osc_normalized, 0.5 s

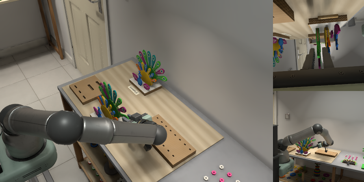R 445 -164 111, 1 92 -40, -100 2 0, 18. Camera 12 -855 971, 43 62 -65, 82 -58 0

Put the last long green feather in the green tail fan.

[0.001, -0.276, 0.171, 0.000, 0.000, 0.000, 0.68]
